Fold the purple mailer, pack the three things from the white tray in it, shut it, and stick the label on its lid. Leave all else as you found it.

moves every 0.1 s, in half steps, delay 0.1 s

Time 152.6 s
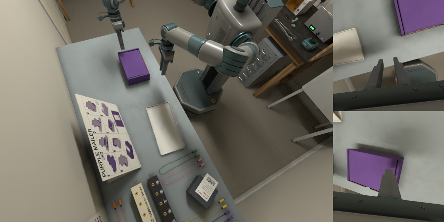C567 R448712443513594468464535587000e492651532 L518707391495598480478518596029e581617347

L576478361472522503500e597496436
L578478362472522501500e603502437
L577478363474522502500e609510437
L575482365474522502500e613530432
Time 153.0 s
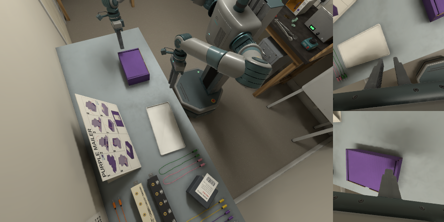C567 R448712444513594468464535587000e492652532 L531703366488593466491533594029e600616335

L575486363472522503500e616558425
L575492363472522503500
L575496363472522503500e629594429
L577502363472522501500
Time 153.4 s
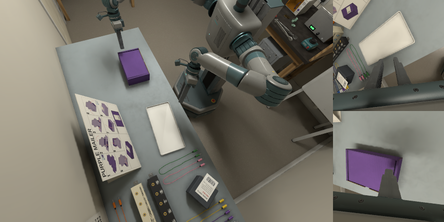C567 R448713443513594468464535587000e492652532 L544701341480586454503548588029e623628321

L577508363472522503500
L575514363472522503500e647630463
L575518365473522504500e651644479
L575524363472520503500e651648496
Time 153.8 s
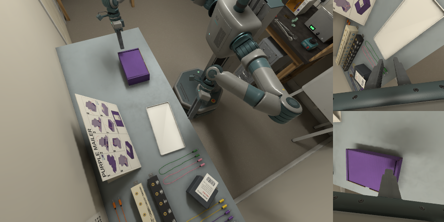C567 R448712443513594468464535587000e492652532 L556704316471578444513561578029e651651313

L577526363472520503500
L577526365472520503500
L576526367472522503500
L574528367472522503500e630614560
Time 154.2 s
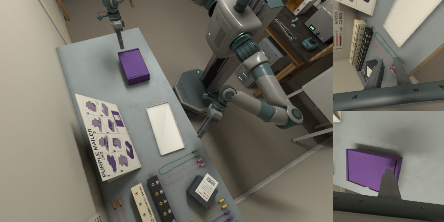C567 R448712443513594468464534587000e492652532 L569709292461568437522573565029e678676318

L575526365472522503500e611604567
L574526367473522504500e597588568
L574526367473522506500e582568565
L573528369473522506500e567552558
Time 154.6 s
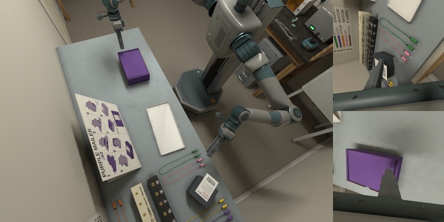C567 R448712443513594468464535587000e492652532 L582714267451556434528582549029e697693330

L571526376473520504500e551530544
L550514413480514502500e529516527
L527504458e511504510
hold
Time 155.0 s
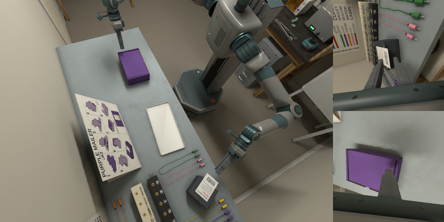C567 R448712443513594468464534587000e492652532 L591718250443548433531588536029e704697336

hold
L502496501499498502500
hold
hold
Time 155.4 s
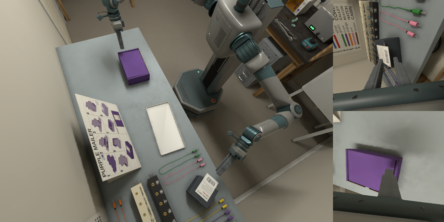C567 R448713443513594468464534587000e492652532 L591718250443547432530588536029e704697336

hold
hold
L499496504
R501498504 L496496505
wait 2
